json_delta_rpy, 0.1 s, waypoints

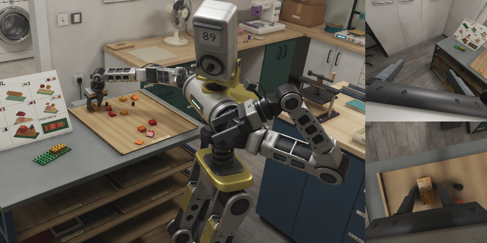R 369 -725 28, 11 -30 -95, -93 -37 1, 53. L 202 344 453, 80 -30 -52, -42 -90 -13, 110. Base. Camera 663 1190 985, -34 -81 -47, -93 35 7

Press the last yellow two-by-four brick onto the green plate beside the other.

{"right": {"rotation": {"roll": -0.1, "pitch": -0.5, "yaw": -0.5}, "grip": 0.12}, "left": {"position": {"x": -0.7, "y": -0.3, "z": -0.2}}}
